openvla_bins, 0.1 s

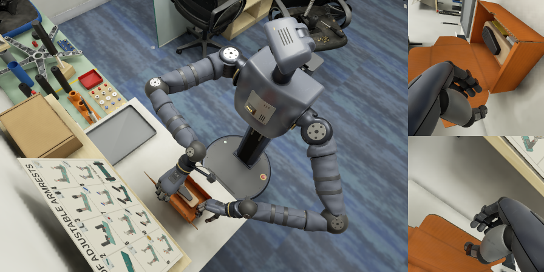R -127 226 964, -20 56 81, -67 52 -52, 27, tips 16 26 124, 21 67 125, 4 69 125, -12 67 122, -27 69 109. L 1 357 1104, -54 73 42, 71 66 -24, 23, tips 15 -28 124, 21 -66 125, 4 -66 126, -12 -67 122, -28 -70 110. Base. Camera 2015, 7 -45 -89

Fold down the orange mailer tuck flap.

128 128 128 128 128 128 60 129 129 128 128 126 128 128 129 128 128 128 128 128 128 128 119 123 135 128 128 128 62 128 128 128 128 128 128 128 128 128 128 128 128 128 128 128 128 128 128
